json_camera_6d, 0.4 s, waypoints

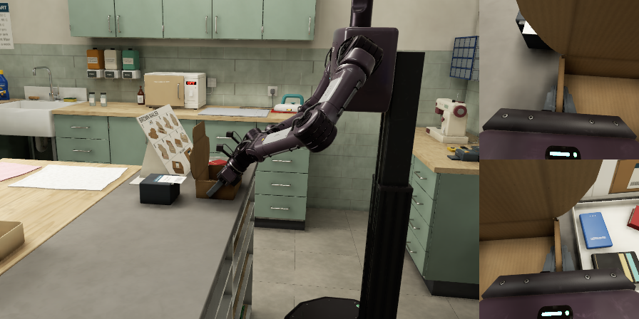R -76 59 1680, -68 67 29, 13 -27 95, 9. L -102 116 1479, -67 70 25, 14 -22 97, 10. Base. Camera 517, 2 -97 -26
{"right": {"position": [-0.076, 0.059, 1.680], "rotation": [-0.721, -0.686, -0.097, 0.132, -0.273, 0.953], "gripper": 0.009}, "left": {"position": [-0.102, 0.116, 1.479], "rotation": [-0.728, -0.684, -0.049, 0.139, -0.217, 0.966], "gripper": 0.010}, "base": [0.000, 0.000, 0.000]}

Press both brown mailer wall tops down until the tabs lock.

{"right": {"position": [-0.075, 0.071, 1.686], "rotation": [-0.731, -0.673, -0.112, 0.131, -0.299, 0.945], "gripper": 0.016}, "left": {"position": [-0.103, 0.130, 1.478], "rotation": [-0.720, -0.692, -0.043, 0.129, -0.195, 0.972], "gripper": 0.026}, "base": [0.000, 0.000, 0.000]}
